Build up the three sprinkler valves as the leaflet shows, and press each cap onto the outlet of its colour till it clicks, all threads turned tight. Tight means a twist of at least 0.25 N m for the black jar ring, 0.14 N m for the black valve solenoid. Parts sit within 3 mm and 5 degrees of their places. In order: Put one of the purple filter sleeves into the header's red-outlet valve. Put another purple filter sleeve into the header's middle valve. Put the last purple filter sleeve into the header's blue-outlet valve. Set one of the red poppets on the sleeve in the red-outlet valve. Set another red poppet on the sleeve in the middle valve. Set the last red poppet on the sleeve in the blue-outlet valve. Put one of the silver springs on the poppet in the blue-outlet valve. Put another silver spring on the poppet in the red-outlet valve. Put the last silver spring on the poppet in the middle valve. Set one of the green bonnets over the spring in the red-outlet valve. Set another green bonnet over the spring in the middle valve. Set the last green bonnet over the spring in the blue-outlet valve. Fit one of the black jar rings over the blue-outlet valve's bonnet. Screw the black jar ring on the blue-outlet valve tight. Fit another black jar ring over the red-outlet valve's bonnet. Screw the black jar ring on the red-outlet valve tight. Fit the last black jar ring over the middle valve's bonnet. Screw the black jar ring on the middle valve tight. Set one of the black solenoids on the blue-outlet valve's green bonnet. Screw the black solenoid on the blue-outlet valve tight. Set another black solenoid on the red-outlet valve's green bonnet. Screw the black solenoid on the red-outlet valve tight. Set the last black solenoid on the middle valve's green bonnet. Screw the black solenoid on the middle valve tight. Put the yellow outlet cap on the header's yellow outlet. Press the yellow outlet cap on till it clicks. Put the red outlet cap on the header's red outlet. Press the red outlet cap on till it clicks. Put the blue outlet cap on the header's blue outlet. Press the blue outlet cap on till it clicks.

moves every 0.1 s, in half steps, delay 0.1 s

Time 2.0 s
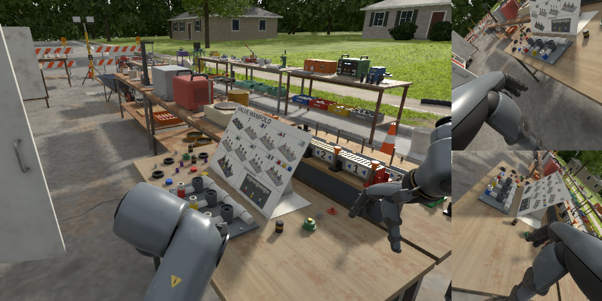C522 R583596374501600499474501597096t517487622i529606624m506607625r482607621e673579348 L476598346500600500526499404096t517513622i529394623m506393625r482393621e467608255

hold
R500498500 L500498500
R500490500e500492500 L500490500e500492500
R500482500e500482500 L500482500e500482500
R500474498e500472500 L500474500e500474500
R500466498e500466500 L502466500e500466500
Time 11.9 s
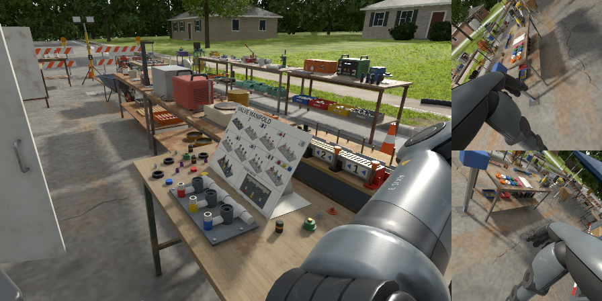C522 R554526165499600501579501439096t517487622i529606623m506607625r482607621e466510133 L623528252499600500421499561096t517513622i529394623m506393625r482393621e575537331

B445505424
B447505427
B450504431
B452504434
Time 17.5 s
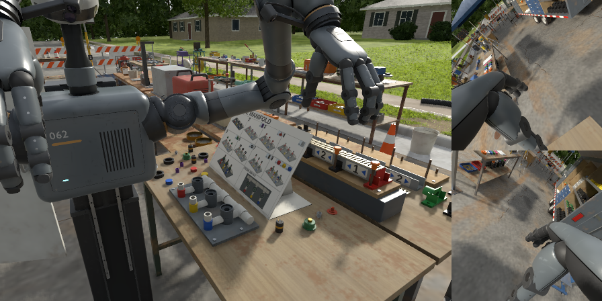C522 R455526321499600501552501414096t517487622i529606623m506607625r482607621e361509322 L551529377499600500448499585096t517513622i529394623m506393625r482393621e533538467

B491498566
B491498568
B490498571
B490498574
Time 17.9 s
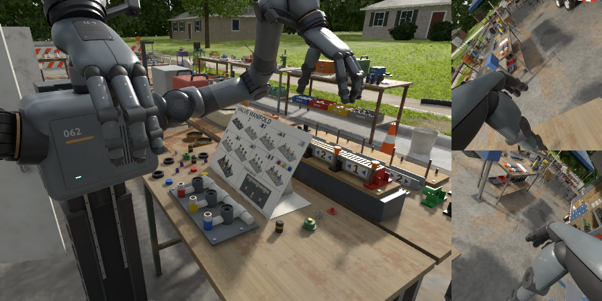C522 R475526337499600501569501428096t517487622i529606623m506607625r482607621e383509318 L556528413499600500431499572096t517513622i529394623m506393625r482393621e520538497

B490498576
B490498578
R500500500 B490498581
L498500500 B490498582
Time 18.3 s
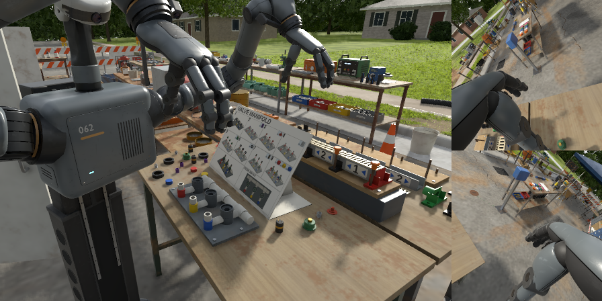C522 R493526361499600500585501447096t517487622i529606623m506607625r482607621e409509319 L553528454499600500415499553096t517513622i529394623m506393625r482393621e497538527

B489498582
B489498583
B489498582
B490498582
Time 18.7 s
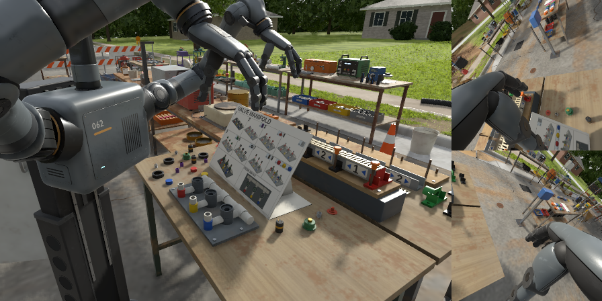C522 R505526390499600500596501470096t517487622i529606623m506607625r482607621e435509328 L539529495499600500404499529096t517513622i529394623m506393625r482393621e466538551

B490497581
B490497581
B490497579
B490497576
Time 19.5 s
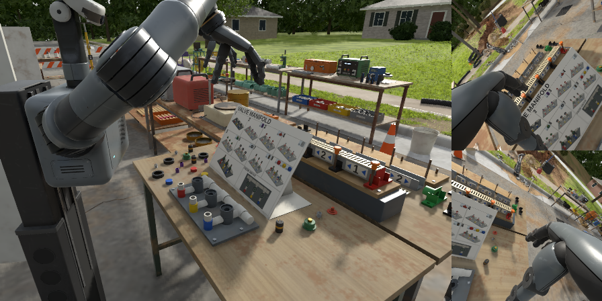C522 R506526447499600499598501518096t517487622i529606623m506607625r482607621e473509359 L487528556500600499402499481096t517513622i529394623m506393625r482393621e396538571

B493497562
R502500498 L502500498 B494497559
B495497555
B495497551
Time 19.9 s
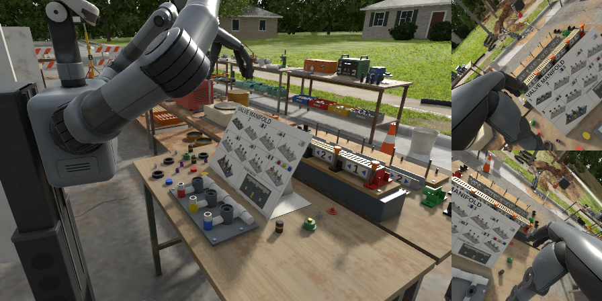C522 R499526467499600499593501536096t517487622i529606623m506607625r482607621e483509375 L460529571500600499407499464096t517513622i529394623m506393625r482393621e369538569

R502500498 B495497548
B496497542
B497497537
R502500498 B497497533
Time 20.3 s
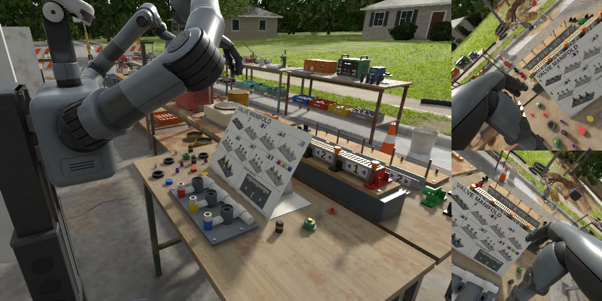C522 R493526481499600499588501548096t517487622i529606623m506607625r482607621e488509387 L440528579500600499412500452096t517513622i529394623m506393625r482393621e350538565

L504500499 B497497529
B498497522
R500500498 B499497516
R502500498 L504500497 B500497511
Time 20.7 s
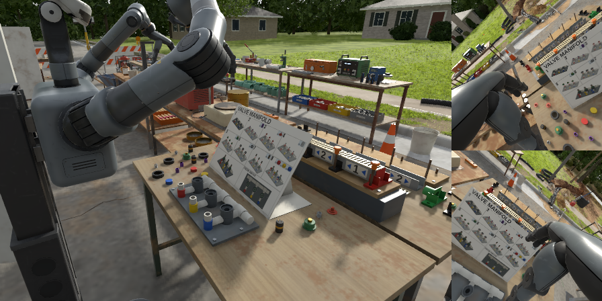C522 R488526488500600499584501554096t517487622i529606623m506607625r482607621e490509394 L430528582500600499416499446096t517513622i529394623m506393625r482393621e340538562

hold
hold
hold
hold
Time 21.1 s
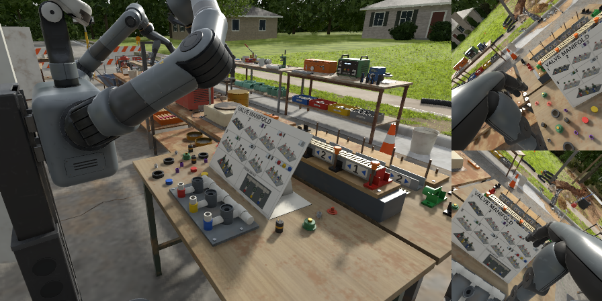C522 R489526488499600499584501554096t517487622i529606623m506607625r482607621e491509395 L429529582500600499416499445096t517513622i529394623m506393625r482393621e339538562

hold
B500500500
R496502501503500504500
R493504503506502509500
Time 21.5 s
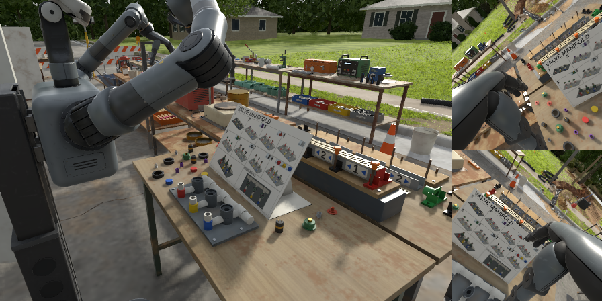C522 R488526489499600499584501555096t517487622i529606623m506607625r482607621e491509395 L429529582500600499416499445096t517513622i529394623m506393625r482393621e339538562

R487506505509502515500
R479508506514504522500
R471510508518506529500
R463508509521508537500
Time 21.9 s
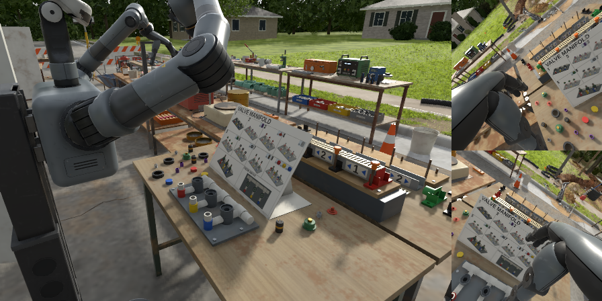C522 R483528491483598510585510552096t517487622i529606623m506607625r482607621e492513393 L429529582500600499416499445096t517513622i529394623m506393625r482393621e339538562

R457504510523510545500
R455498509524514552500
R451490507526518560500
R450480505525520568500
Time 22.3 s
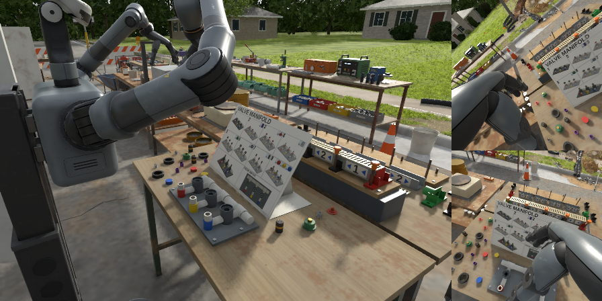C522 R471527494450581531582533547096t517487622i529606623m506607625r482607621e494519389 L429529582500600499416499445096t517513622i529394623m506393625r482393621e339538562

R451468501525524577500
R456456496522528585500
R466446492518532594500
R477436488514534603500
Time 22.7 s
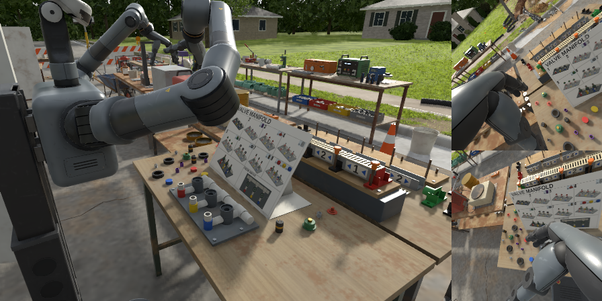C522 R461516494423530556557572540096t517487622i529606623m506607625r482607621e494528380 L429529582500600499416499445096t517513622i529394623m506393625r482393621e339538562

R493430485507534611500
R511428482502534616500e490542457
R528430478497534623500e485542456
R546436477490532630500
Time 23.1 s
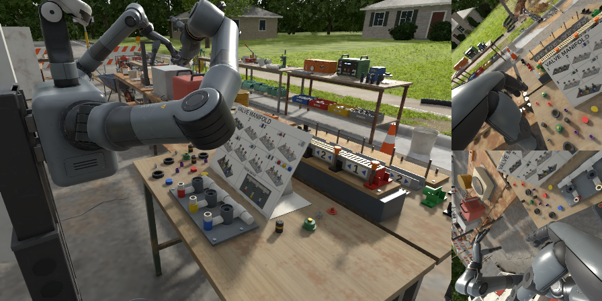C522 R463498491444467576490594533096t517487622i529606623m506607625r482607621e491536370 L429529582500600499416499445096t517513622i529394623m506393625r482393621e339538562

R563446476487528635500
R577456475484526639500
R587468475484524641500
R591478476487522635500
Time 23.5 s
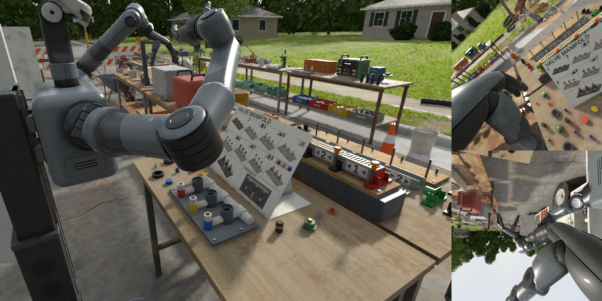C522 R482488486511453587417544534096t517487622i529606623m506607625r482607621e485540360 L429529582500600499416499445096t517513622i529394623m506393625r482393621e339538562

R591484476491522624500e464488460
R587486475495524611500e462478462
R581488474496526596500e464470470
R575492476498528586500e465464478
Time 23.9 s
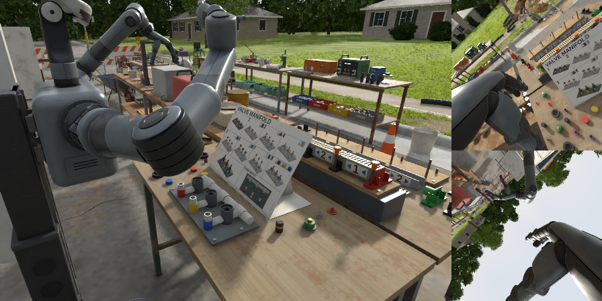C522 R503486481555488583418470549096t517487622i529606623m506607625r482607621e477535352 L429529582500600499416499445096t517513622i529394623m506393625r482393621e339538562

R571498476498532576500
R568510475494534566500e471466487
R572526470492536563500e474470491
R573552466485536560500e483482495
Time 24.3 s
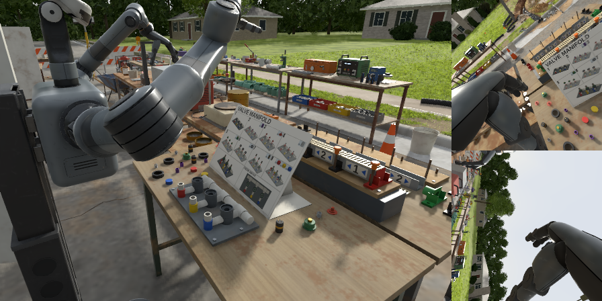C522 R519490475570526567459438567096t517487622i529606623m506607625r482607621e470527349 L429529582500600499416499445096t517513622i529394623m506393625r482393621e339538562

R577576457478538557500e493496497
R575600445472534554500e499508496
R565618437467528551500e503520493
R550626431464520548500e507528495
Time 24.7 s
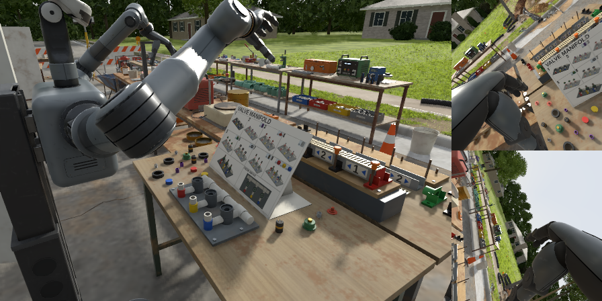C522 R534513463563566540504446584096t517487622i529606623m506607625r482607621e470529348 L429529582500600499416499445096t517513622i529394623m506393625r482393621e339538562

R531624429464510544500e505532493
R515620428465504543500e502534491
R501612431467498541500e500532492
R489600433470492536500e498530492
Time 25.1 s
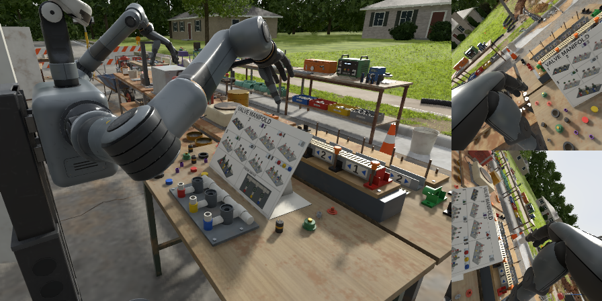C522 R537540447538591518520473594096t517487622i529606623m506607625r482607621e471537346 L429529582500600499416499445096t517513622i529394623m506393625r482393621e339538562

R480588437476488533500e496532491
R475574444479486530500e494526491
R474562450483486528500e495520493
R473550456486486525500e492520491
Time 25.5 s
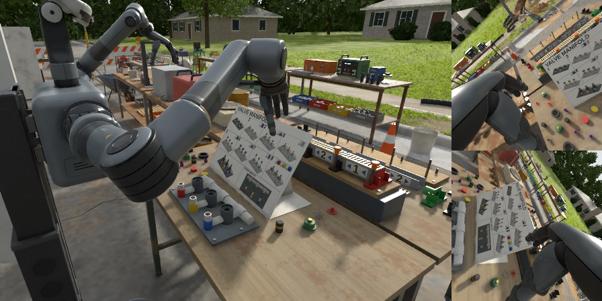C522 R531558433515599505513493599096t517487622i529606623m506607625r482607621e469544344 L429529582500600499416499445096t517513622i529394623m506393625r482393621e339538562

R476540462490488520500e495514495
R480530469493490516500e495514495
R483522477496490513500e493510495
R489514486498494509500e495504497
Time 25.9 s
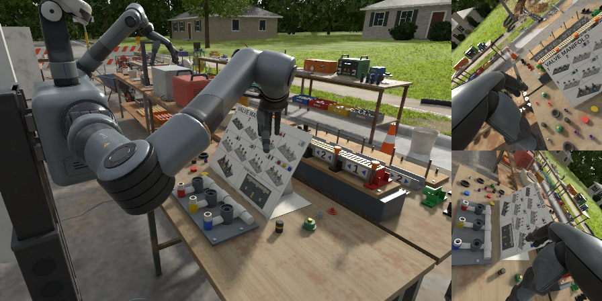C522 R526565426502600501505499600096t517487622i529606623m506607625r482607621e468548343 L429529582500600499416499445096t517513622i529394623m506393625r482393621e339538562

R495506493497498505500
hold
hold
hold
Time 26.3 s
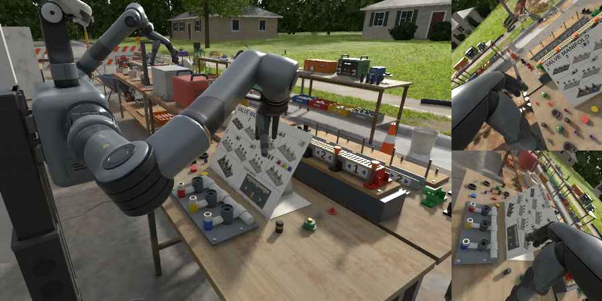C522 R525566425500600500504500600096t517487622i529606623m506607625r482607621e468548343 L429529582500600499416499445096t517513622i529394623m506393625r482393621e339538562

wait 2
Lr500504501
Lr502523499
Lr505557482
Lr505560457
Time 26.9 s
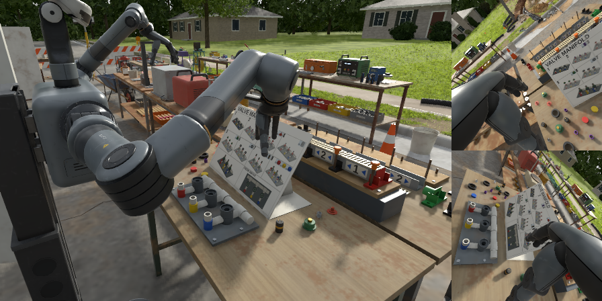C522 R525566425500600500504500600096t517487622i529606623m506607625r482607621e468548343 L429529582500600499416499445096t517513622i529394623m506393625r484420620e339538562

Lr503540451
hold
Lr500502487
Lr500501494
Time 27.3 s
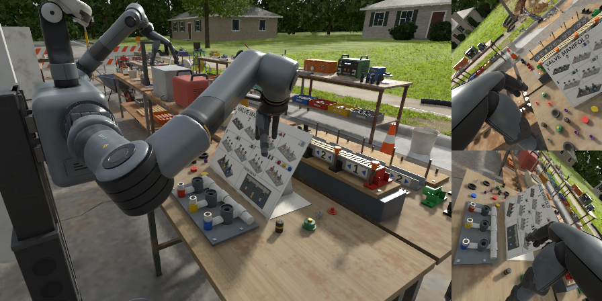C522 R525566425500600500504500600096t517487622i529606623m506607625r482607621e468548343 L429529582500600499416499445096t517513622i529394623m506393625r487460571e339538562

L500506500t500496501i500503501m500504500r500499495
L502528502500502500500t500491502i499509501m500509500
L505554503t500489501i499511501m500512500
R500500500 L507580507500504500500t500488501i499512500m500512500
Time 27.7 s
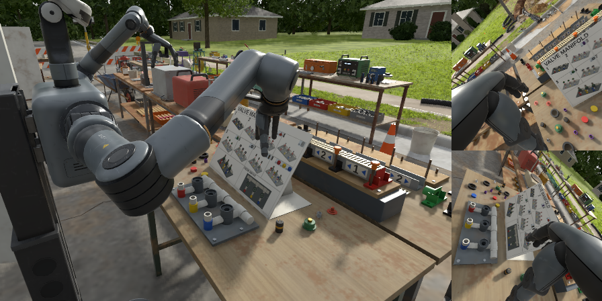C522 R525566425500600500504500600096t517487622i529606623m506607625r482607621e468548343 L430535582500600499416499446087t517505624i528403625m506401625r487459566e339544563

L509600506500504500500t500488500i499511500m500512500
L509608506500504500500t500488500i499512500m500512500
L507608505500506500500t500488500i499512500m500512500
L507610505500506500500t500488500i499511500m500512500
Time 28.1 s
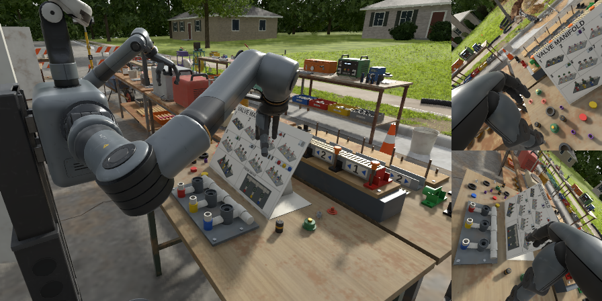C522 R525566425500600500504500600096t517487622i529606623m506607625r482607621e468548343 L431558584500600499414499449058t517491624i527417625m506416625r487459566e337561561

L509610504500506500500t500489500i499512500m500512500
L509608504502506500500t500491500i500505500m500505500e475548474
L509610504502506500500t500498500i499505500m500505500e477540474
L509610504500506500500t500498500m500503500
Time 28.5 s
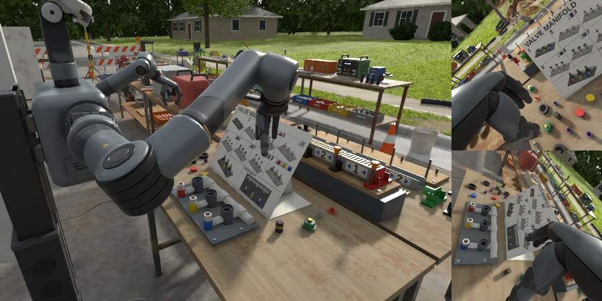C522 R525566425500600500504500600096t517487622i529606623m506607625r482607621e468548343 L433583585500600500411500453037t517480624i526427625m506426625r487459566e332572556

L509610506500506500500t500500499i500502500m500501500
L509608506500506500500t500490498i500505499m500504499r500500499
L509608504500506500500t500497500i500501500m500501500r500501500
L507610505500506498500t500494499i500504499m500504499
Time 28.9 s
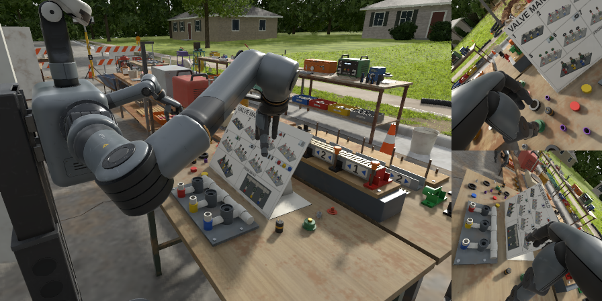C522 R525566425500600500504500600096t517487622i529606623m506607625r482607621e468548342 L435607586499600500409499458028t517475623i526431624m506430624r487459566e330580551

L507608507502506498500t500502501i500498500m500499500
L507610507502506500500m500499500
L509606504500504500500
L509596504500504500500
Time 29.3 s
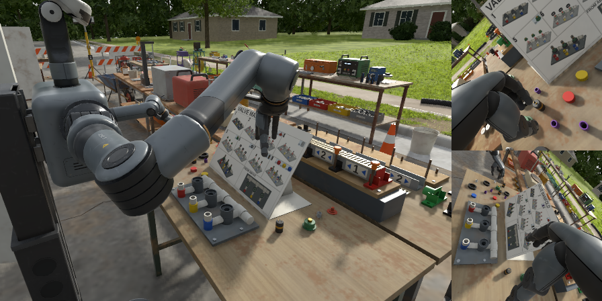C522 R525566425500600500504500600096t517487622i529606623m506607625r482607621e468548342 L437632587500600500408499462030t517476624i526430624m506429624r487460566e331588547

L507582503t500501500
L502564502502504498500
L502544502
L500520502500502500500
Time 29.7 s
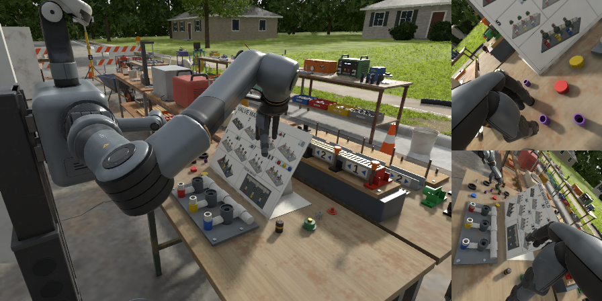C522 R525566425500600500504500600096t517487622i529606623m506607625r482607621e468548342 L438646587500600500407500465031t517477624i526429624m506429624r487460566e333593544

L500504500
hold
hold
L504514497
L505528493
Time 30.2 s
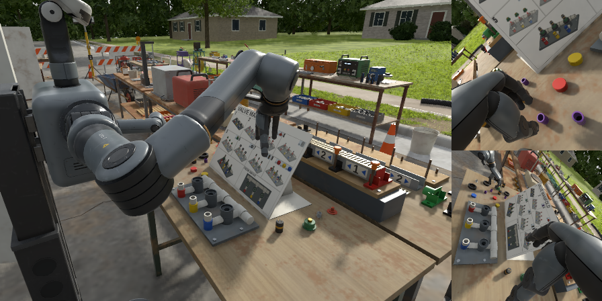C522 R525566425500600500504500600096t517487622i529606623m506607625r482607621e468548342 L438647587500600500406500465031t517477624i526429624m506429624r487460566e333594544

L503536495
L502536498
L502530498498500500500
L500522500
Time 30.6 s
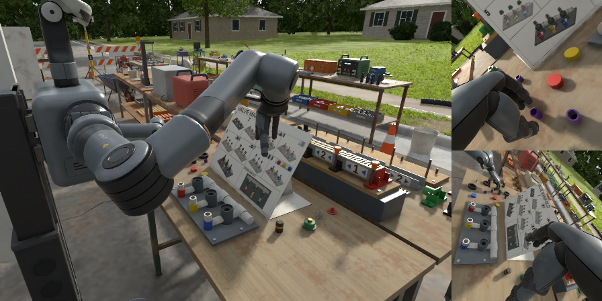C522 R525566425500600500504500600096t517487622i529606623m506607625r482607621e468548342 L438655586500600500406500465031t517477624i526429624m506429624r487460566e335596543

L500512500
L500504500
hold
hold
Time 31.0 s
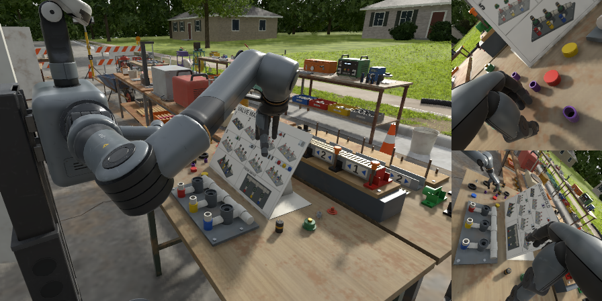C522 R525566425500600500504500600096t517487622i529606623m506607625r482607621e468548342 L438657586500600499406500465031t517477624i526429624m506429624r487460566e335597543

L500478500500502500500
L502456500500504500500
L520446496500508500500
L541446492500510500500
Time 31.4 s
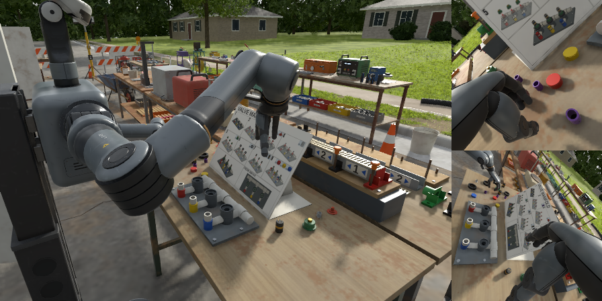C522 R525566425500600500504500600096t517487622i529606623m506607625r482607621e468548343 L439651586500600499406500467031t517477624i526429624m506429624r487460566e335594545

L559462491500510500500
L564484492500510500500
L551502492500510500500
L535510493500508500500
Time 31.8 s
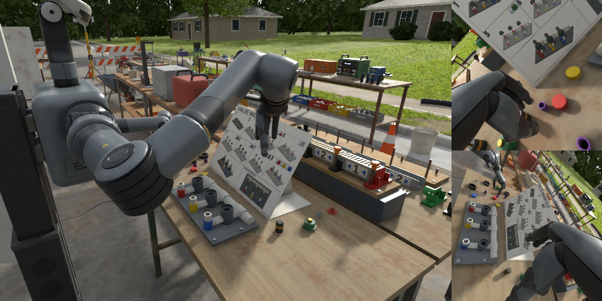C522 R526566425500600500504500600096t517487622i529606623m506607625r482607621e468548342 L452645584500600499403500475032t517477624i526429624m506429624r487460566e345594549

L518508497
hold
hold
hold
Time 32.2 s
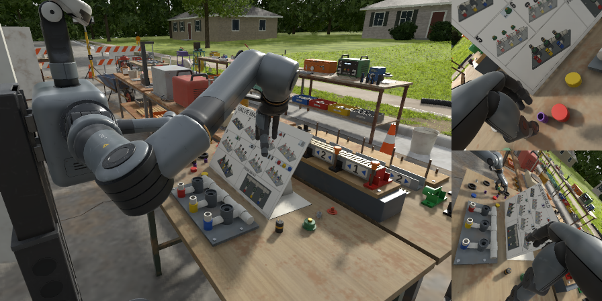C522 R525566425500600500504500600096t517487622i529606623m506607625r482607621e468548342 L455646584499600499403499477032t517477624i526429624m506429624r487460566e348595550

L504514497
L507530495500502500500
L507538495
L504540497
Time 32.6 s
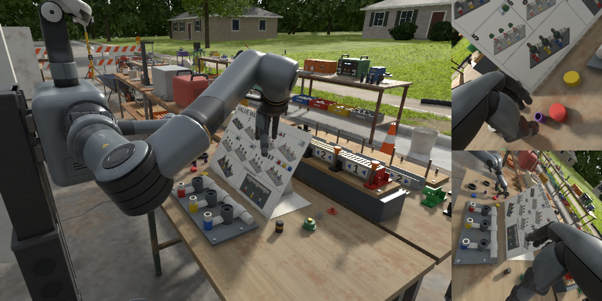C522 R525566425500600500504500600096t517487622i529606623m506607625r482607621e468548342 L456651583500600499402499478032t517477624i526429624m506429624r487460566e349597549

L502534500
L500524500
L500512500
hold
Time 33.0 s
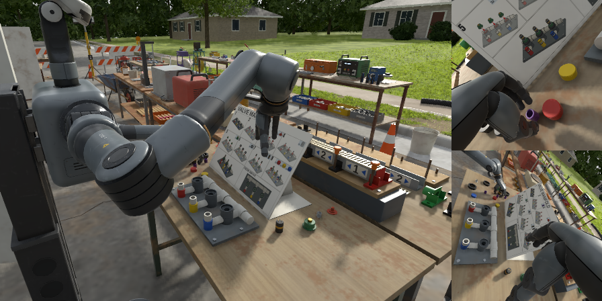C522 R525566425500600500504500600096t517487622i529606623m506607625r482607621e468548342 L456657583499600499402499478032t517477624i526429624m506429624r487460566e350599547

hold
hold
Lt500495500i500504500m500504500
hold
Lt500495500i500504500m500504500
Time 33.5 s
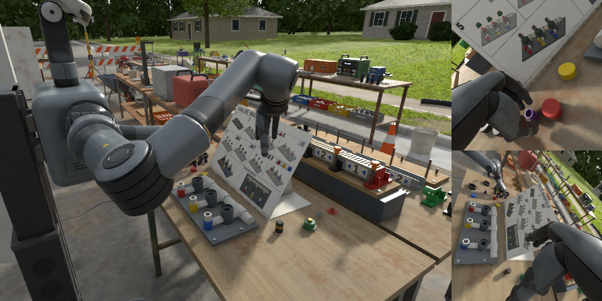C522 R525566425500600500504500600096t517487622i529606623m506607625r482607621e468548342 L456657583500600500402499478026t517474624i525432624m506432624r487460566e350599547

Lt500496500i500504500m500504500
Lt500496500i500504500m500504500
Lt500496500i500504500m500504500
Lt500496500i500504500m500504500
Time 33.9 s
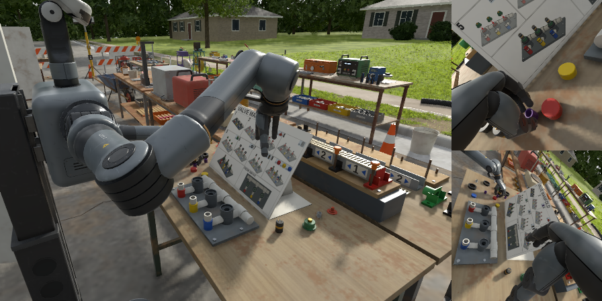C522 R525566425500600500504500600096t517487622i529606623m506607625r482607621e468548342 L456657583500600500402499478016t517469624i525437624m506437624r487460566e350599547

Lt500496500i500504500m500504500
Lt500496500i500504500m500504500
Lt500499500i500501500m500499500
Lt500495498i500501499m500501499r500499499
Lt501493498i500502499m500502499r500500497
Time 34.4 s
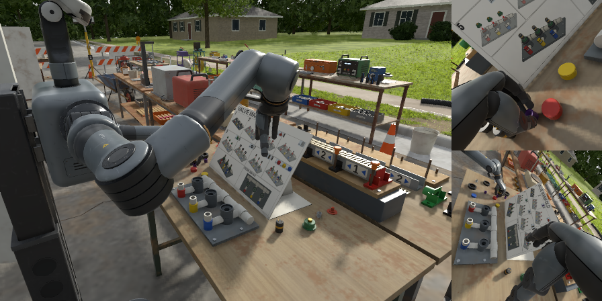C522 R525566425500600500504500600096t517487622i529606623m506607625r482607621e468548342 L456657583500600500402499478013t517468624i525439625m506439625r487460566e350599547

L500490498m500503499
L499466496500502500500i500504499m500504499r500500497
L504452477500506500500r500500497
L510454443500508500500r500500497
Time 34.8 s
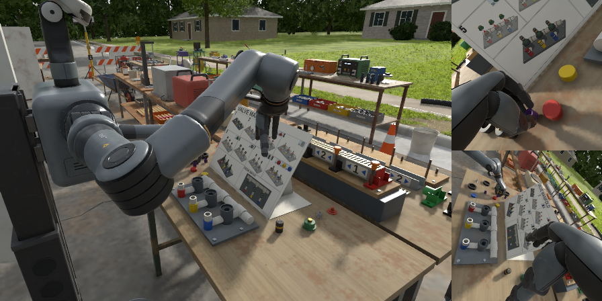C522 R525566425500600500504500600096t517487622i529606623m506607625r482607621e468548343 L456653582500600500402500479011t517467624i525438625m506439624r487460563e349597548

L513462418500510500500t500494498r500500497
L515466406500514500500
L514470402500516500500
L514472402500516500500r500499499
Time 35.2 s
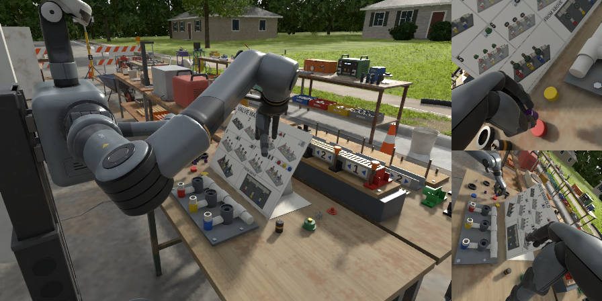C522 R525566425500600500504500600096t517487622i529606623m506607625r482607621e468548343 L459644563500600500401500488011t517467623i525439624m506440624r487460560e347598547

L516472401500516500500
L516470403498518500500
L516470403498518500500r500499499
L516472403500516500500
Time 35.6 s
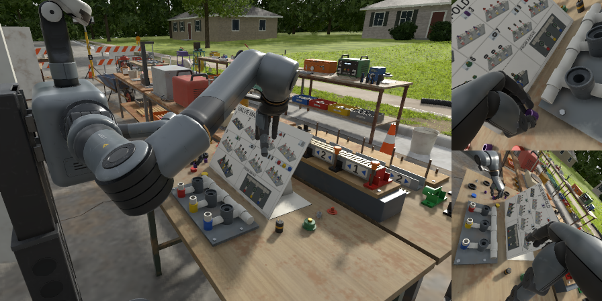C522 R525566425500600500504500600096t517487622i529606623m506607625r482607621e468548343 L463638542500600500400500501011t517467623i525439624m506440624r487459559e351601546

L515474410500516500500
L511478419498516500500
L508490437498514500500
L507510460500512500500
